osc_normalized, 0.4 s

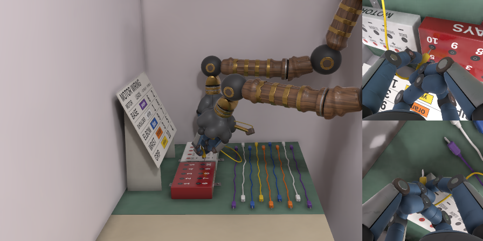R 647 -344 50, -1 1 -100, 0 100 1, 0, tips 0 17 153, 8 12 172, 0 -24 111, -14 -4 180. L 669 -68 90, 40 -39 -83, -59 59 -56, 0, tips 0 -18 148, 14 -1 179, 0 24 111, -13 0 178. Base. Camera 522 1474 600, 14 -96 -25, -99 -12 -6

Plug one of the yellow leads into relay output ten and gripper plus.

[0.008, 0.014, 0.162, 0.002, -0.007, -0.008, 1.00, 0.000, 0.005, -0.019, -0.007, 0.009, -0.009, 0.000, 0.000, 0.000, 0.000, 0.000, 0.000, 0.010, -0.003, -0.008, 0.000, 0.000, 0.000, 1.00, 0.000, 0.000, 0.000, 0.000, 0.000, 0.000, 0.000, 0.000, 0.000, 0.000, 0.000, 0.000, 0.002, 0.000, 0.001]
